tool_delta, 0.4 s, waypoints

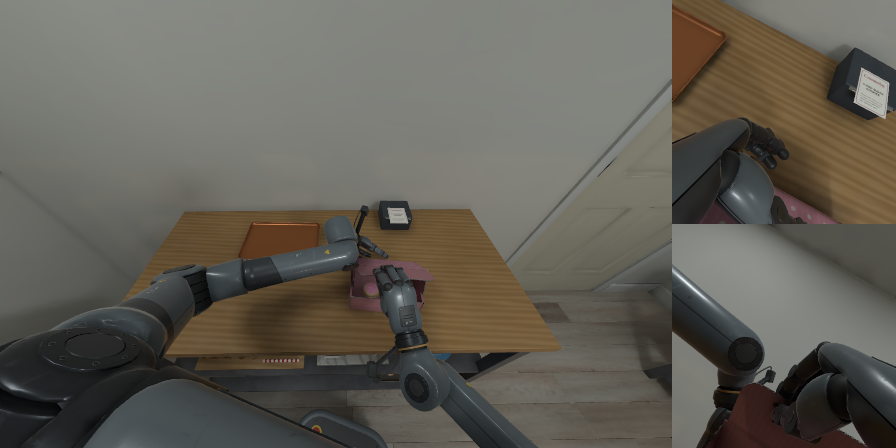R 106 476 297, -19 37 91, -3 -93 37, 0, tips 17 43 122, 24 56 124, 6 54 124, -13 52 121. L 132 591 455, 81 58 -8, 40 -65 -65, 70, tips 17 -3 124, 27 -90 125, 6 -90 124, -16 -90 121. Base. Head 18 45. Camera 697, 0 71 71, 100 0 0

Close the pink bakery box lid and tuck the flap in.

R499477507486499495501t504526486i499482492m500493497r500494497 L496503500500500500501t500500500i500500500m500500500r500501500 B500500500
